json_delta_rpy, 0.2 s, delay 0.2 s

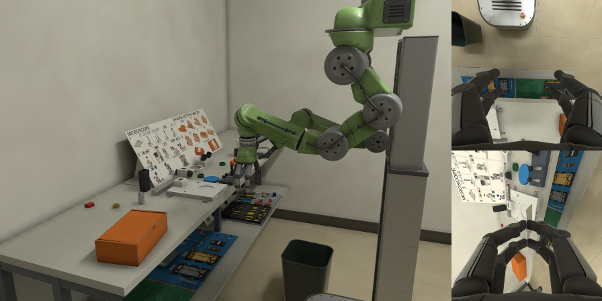R 457 -116 188, 77 13 -62, -62 -10 -78, 0, tips 19 -5 145, 18 5 145, -18 5 145, -18 -5 145. L 400 166 146, 0 0 -100, 0 100 0, 90, tips 18 53 147, 18 -53 146, -18 -53 147, -18 53 146. Base. Camera 12 1330 596, 36 -90 -25, -93 -37 -2

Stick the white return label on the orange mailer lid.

{"left": {"grip": 0.71}, "base": {"forward": 40.3, "left": 51.3, "turn_left": 0.0}}
